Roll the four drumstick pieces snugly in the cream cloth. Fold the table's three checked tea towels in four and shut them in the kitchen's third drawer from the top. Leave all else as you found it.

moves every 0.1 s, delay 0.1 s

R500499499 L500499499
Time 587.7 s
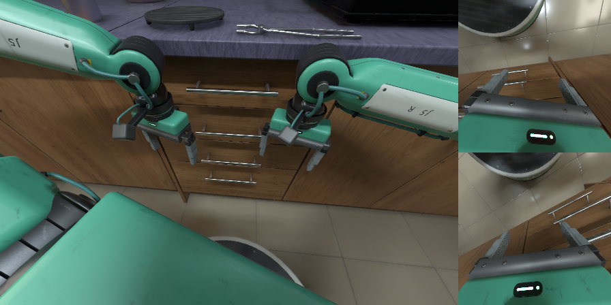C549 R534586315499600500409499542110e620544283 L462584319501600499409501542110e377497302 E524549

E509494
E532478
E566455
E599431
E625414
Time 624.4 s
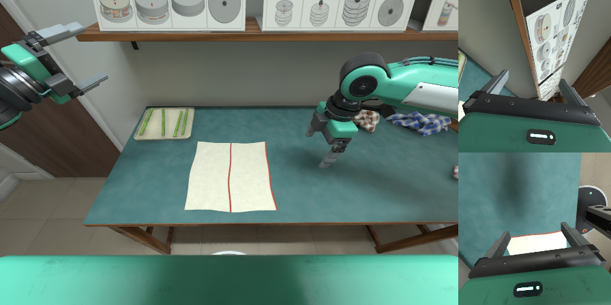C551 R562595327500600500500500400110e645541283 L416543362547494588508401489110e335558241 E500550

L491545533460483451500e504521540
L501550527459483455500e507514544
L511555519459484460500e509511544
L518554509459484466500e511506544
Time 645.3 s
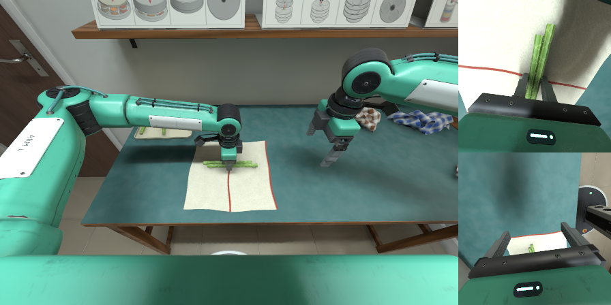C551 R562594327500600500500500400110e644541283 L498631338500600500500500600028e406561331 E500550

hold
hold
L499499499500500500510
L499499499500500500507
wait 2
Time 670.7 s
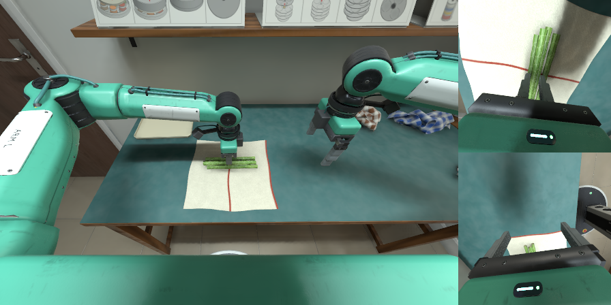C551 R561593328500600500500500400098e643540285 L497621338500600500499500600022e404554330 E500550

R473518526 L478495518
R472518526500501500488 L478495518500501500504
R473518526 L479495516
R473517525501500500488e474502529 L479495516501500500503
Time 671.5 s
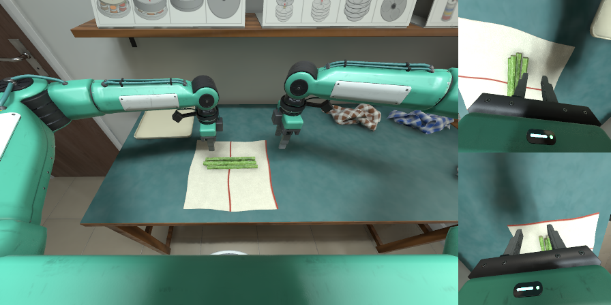C551 R540609350500600500500500400050e621543310 L480617353500600499500501600029e391553324 E500550

R481517520 L485503515e494500497
R487518515501500501493 L490509514500500500503
R491519512 L494512513
R492519512501500500494 L495513512
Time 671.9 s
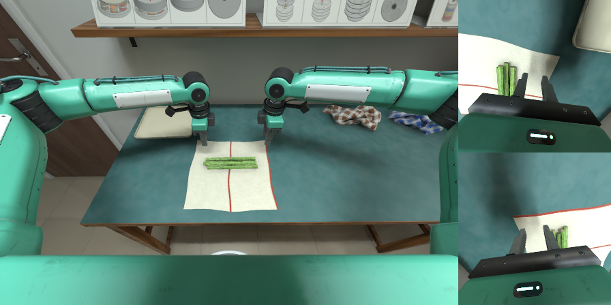C551 R533617358500600500500500400037e614547316 L475619360501600499500501600032e389555323 E500550

R491518513 L494513513
R491517512 L494512512
R495510507 L496507507
hold
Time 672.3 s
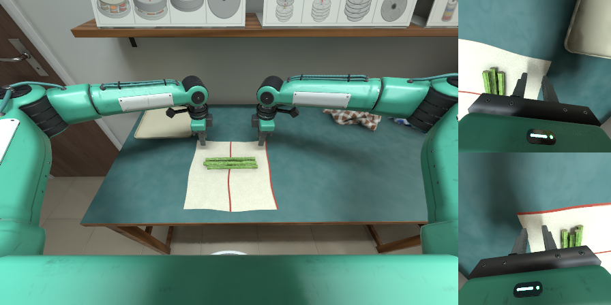C551 R529625363500600500500500400031e609551319 L472625365501600499500501600032e389557323 E500550

R500499499
hold
L500500499
R500503500 L500504500
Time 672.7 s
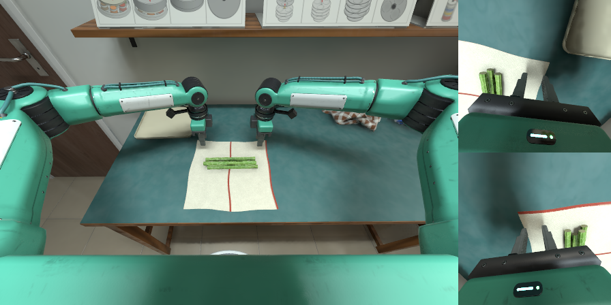C551 R529626364500600500500500400031e609551320 L472625365501600499500501600032e389557324 E500550

R501507500 L500507501
R501509501 L500509501
R501509501 L500509501
R500507500 L500507500
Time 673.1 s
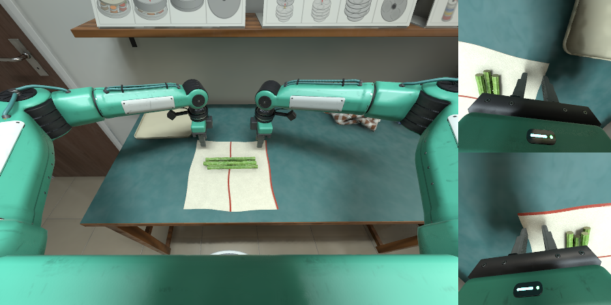C551 R529629364500600500500500400031e609554320 L472628366500600499500501600032e390560324 E500550

R500504499 L500505499
R500503499 L500504499
R500504499 L500503499
hold
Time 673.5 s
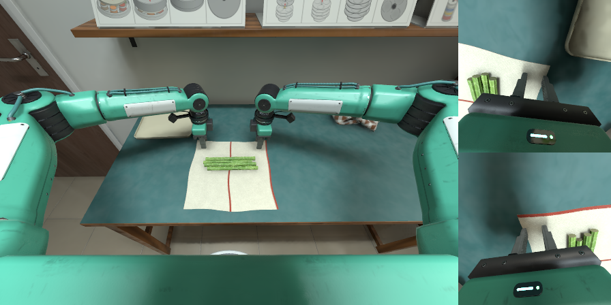C551 R529631365500600500500500400031e609555320 L472631366501600499500501600032e390561324 E500550

L500501499500500500497
hold
hold
hold
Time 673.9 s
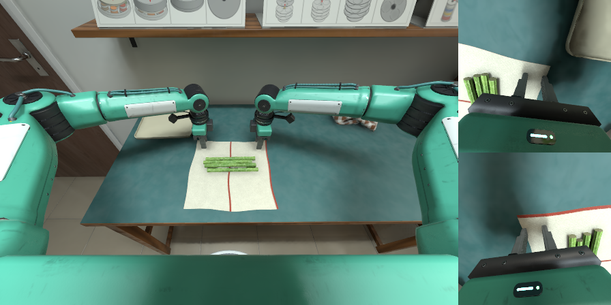C551 R529631365500600500500500400031e609555320 L472631366500600499500501600029e390561324 E500550

hold
R500502499500500500495 L500501499500500500497
R500502498500500500490 L500501498500500500492
R500501497
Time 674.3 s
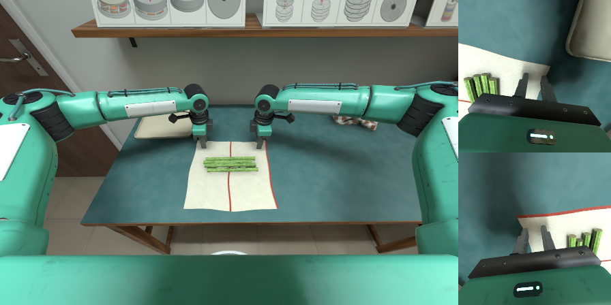C551 R529631365500600500500500400022e609555320 L472631366500600499500501600022e390561324 E500550

R500501497500500500496 L500501497500500500496
R500501496 L500501496
R500501496500500500494 L500501496500500500495
R500501496 L500501496
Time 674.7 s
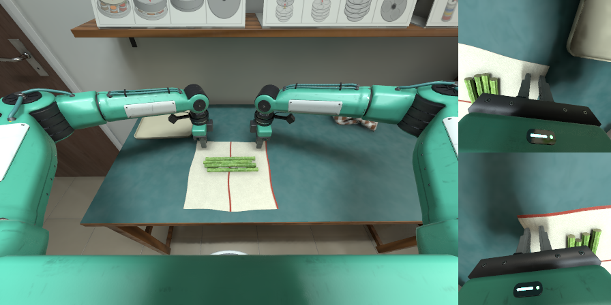C551 R529631364500600500500500400013e609555320 L472631365500600500500500600013e390561324 E500550

R500501496500500500494 L500501496500500500493
R500501494500500500494 L500501494500500500493
R500501494 L499501493500500500495
R500501495499500500495
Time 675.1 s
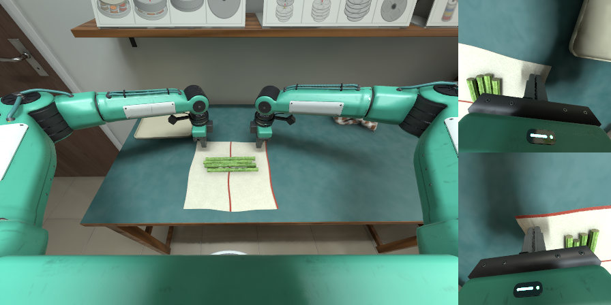C551 R529631362500600501500501400003e610555319 L472631363500600500500500600000e389561323 E500550

Re498499501
Le502500501
hold
hold
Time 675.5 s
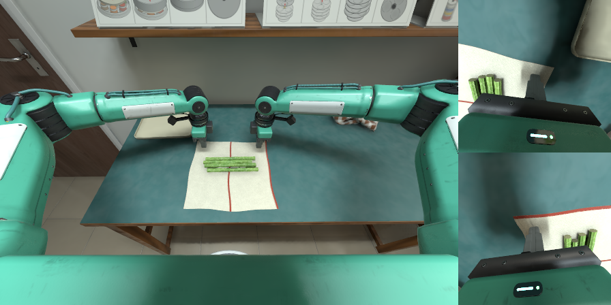C551 R529632362500600500500500400000e610554320 L472631363500600500500500600000e389561323 E500550

hold
R500497497 L500497497
R500493495 L500493495
R500490495 L500489495
R500489496 L500488496
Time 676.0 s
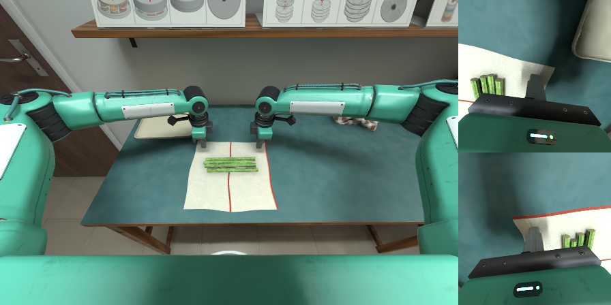C551 R529630361500600500500500400000e610553319 L472630362500600500500500600000e388560323 E500550

R500489497 L501489496
R500490497 L500491496
L500494497
R500497498
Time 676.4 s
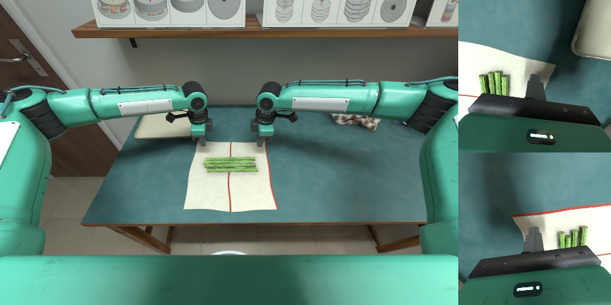C551 R529626360500600500500500400000e611551319 L472626361500600500500500600000e388558323 E500550

hold
hold
R500500500500500500515 L500500500500500500515
R500502501500500500530 L500501501500500500530
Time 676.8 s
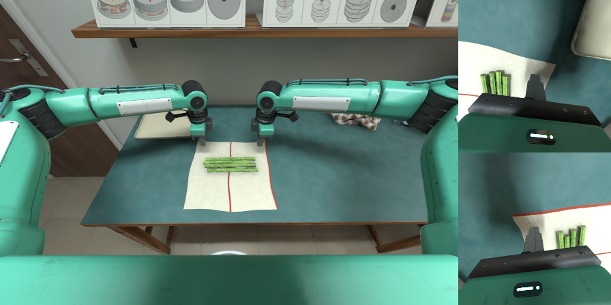C551 R529626360500600500500500400000e611551319 L472626361500600500500500600006e388558323 E500550

R500503501 L500502501
R500502501501500500524 L500503501500500500518
R500502501 L500503501
R500502500500500500515 L500502501500500500515
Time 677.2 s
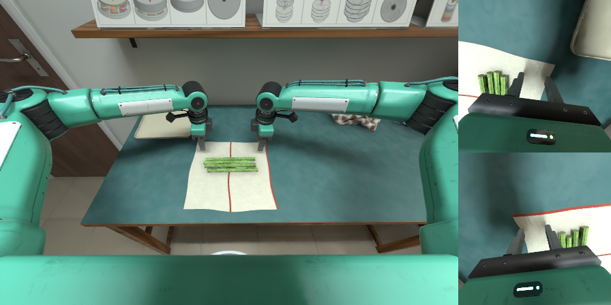C551 R529627361500600500500500400045e611552319 L472627362500600499500501600045e388559323 E500550

R500502500 L500502501
R500502501 L500502500
R500503501 L499503500
R500504500 L499504499
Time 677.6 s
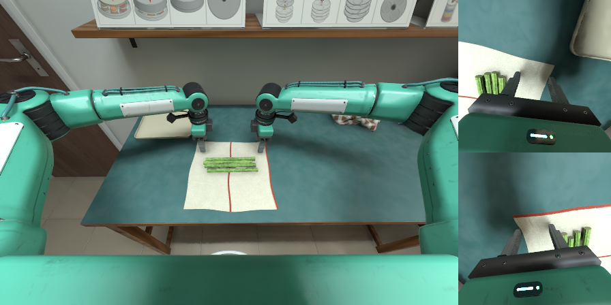C551 R529629361500600500500500400060e610553319 L472628362500600499500501600060e389560323 E500550

R499505499 L500505499
R499504499 L500504499
R500503499 L500503499
R501502499 L500502499
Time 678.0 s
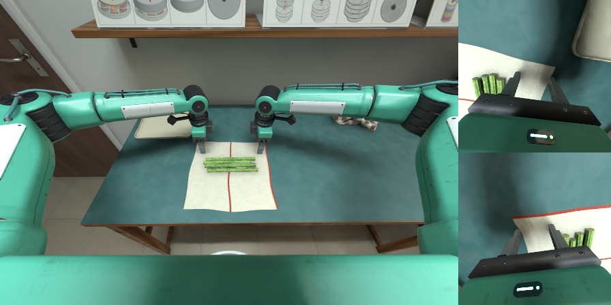C551 R529631361500600500500500400060e610554319 L472631362500600499500501600060e389561323 E500550

R500502499 L500502499
R500502499 L500502500
Le501498501
Re498500501 L500500499
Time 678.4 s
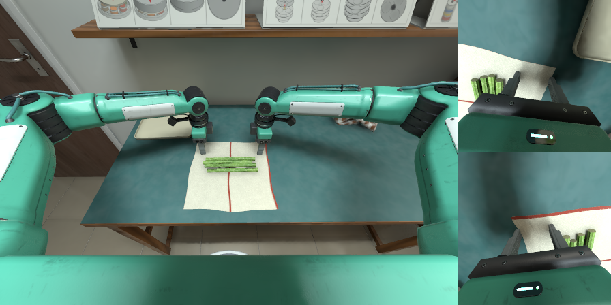C551 R529631361500600500500500400060e610554319 L472631363500600499500501600060e389560324 E500550

hold
hold
L500500499
hold
R500500498500500500495 L500500499500500500495
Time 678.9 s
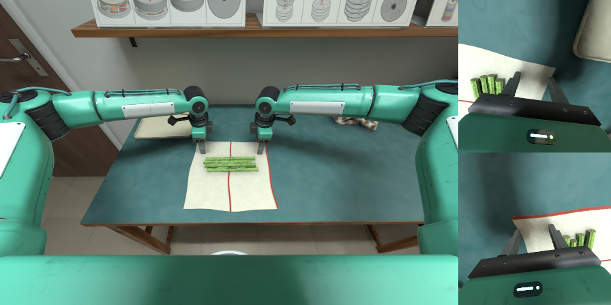C551 R529631361500600500500500400060e610554319 L472631363500600499500501600060e389559324 E500550

R500500497 L500500498
R500500497500500500496 L500500497501500500490
R500500497 L500500496501500500490
R500500496500500500496 L500500496500500500490
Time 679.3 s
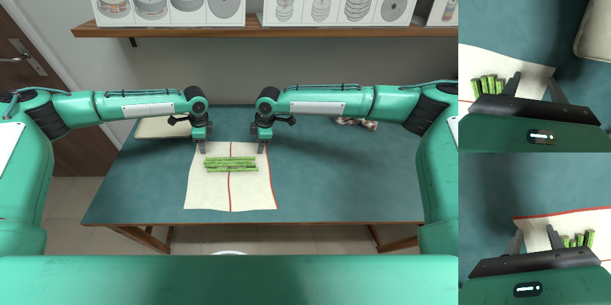C551 R529631361500600500500500400051e610554319 L472631362500600500500500600052e389559323 E500550

R500500496 L500500497500500500497
R500500497500500500496 L500500496500500500493
R500500496 L500500496
R500500496500500500496 L500500497500500500497
